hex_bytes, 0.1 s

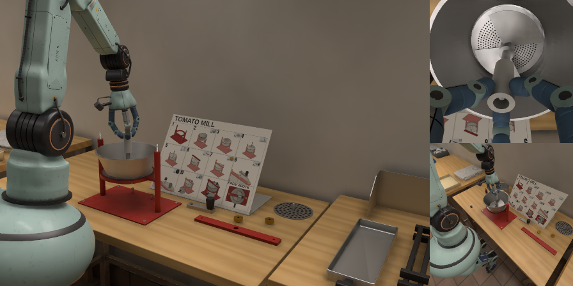R -280 364 1364, 12 99 2, -35 2 94, 18, tips 0 -15 146, 14 9 146, -17 9 146. Base. Camera 616, 1 27 96, 100 -3 0

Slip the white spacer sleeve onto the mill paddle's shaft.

80F801875800800800F9D800800800800800800800800800800800800
